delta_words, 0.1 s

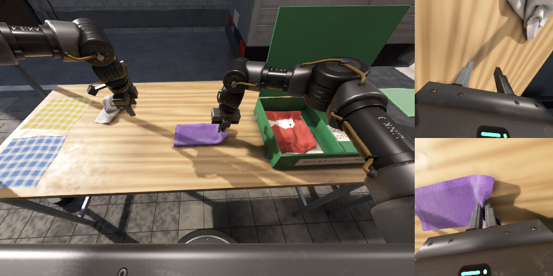R 63 531 464, -10 99 12, 99 9 7, 8. L -314 432 499, -9 96 25, -11 -26 96, 48. Base. Head 0 52. Camera 1373, 0 79 61, 100 0 0

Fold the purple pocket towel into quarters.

R left 12 up 20 near 1 tipaway 1 ccw 1 close 1 L right 0 B500500500
